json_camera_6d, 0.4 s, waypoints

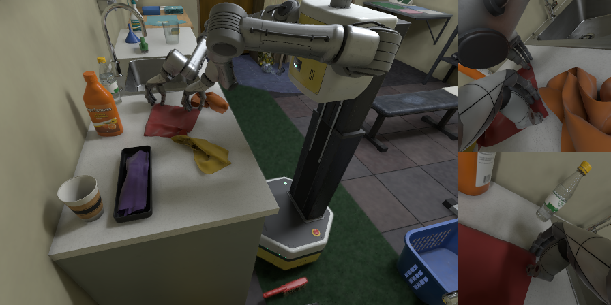R -343 -238 1124, -5 75 66, -98 -15 10, 27, tips 15 29 134, 25 73 135, 6 73 135, -12 73 131. L -159 -212 1101, -5 75 66, 99 9 -4, 28, tips 15 -29 134, 25 -73 135, 7 -72 135, -12 -73 131. Base. Camera 1505, 3 -75 -66
{"right": {"position": [-0.343, -0.238, 1.124], "rotation": [-0.171, 0.647, -0.743, -0.984, -0.150, 0.096], "gripper": 0.027, "thumb": [0.015, 0.029, 0.134], "index": [0.025, 0.073, 0.135], "middle": [0.006, 0.073, 0.135], "ring": [-0.012, 0.073, 0.131]}, "left": {"position": [-0.159, -0.212, 1.101], "rotation": [0.090, -0.654, 0.751, 0.995, 0.093, -0.038], "gripper": 0.028, "thumb": [0.015, -0.029, 0.134], "index": [0.025, -0.073, 0.135], "middle": [0.007, -0.072, 0.135], "ring": [-0.012, -0.073, 0.131]}, "base": [0.000, 0.000, 0.000]}

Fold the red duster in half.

{"right": {"position": [-0.342, -0.236, 1.127], "rotation": [-0.166, 0.648, -0.743, -0.985, -0.147, 0.091], "gripper": 0.027, "thumb": [0.015, 0.029, 0.134], "index": [0.025, 0.072, 0.135], "middle": [0.006, 0.073, 0.135], "ring": [-0.012, 0.073, 0.131]}, "left": {"position": [-0.159, -0.208, 1.104], "rotation": [0.084, -0.659, 0.748, 0.995, 0.092, -0.031], "gripper": 0.027, "thumb": [0.015, -0.028, 0.134], "index": [0.025, -0.073, 0.135], "middle": [0.007, -0.073, 0.135], "ring": [-0.012, -0.073, 0.131]}, "base": [0.000, 0.000, 0.000]}
